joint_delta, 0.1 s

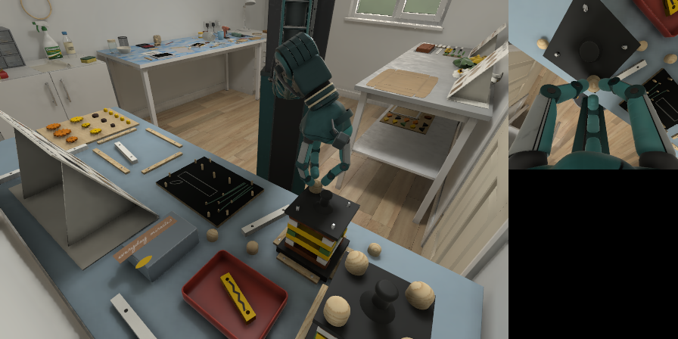R joints -7 6 117 38 -96 124, 432 116 166, 11 4 -99, -27 -96 -7, 20, tips 0 -17 153, 16 9 153, -17 10 154. Torso joints 798. Base. Camera 900 75 501, -80 -17 -58, -23 97 3

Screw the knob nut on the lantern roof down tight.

R512552440577349301498t500500499i499499500m501500499 B500500500
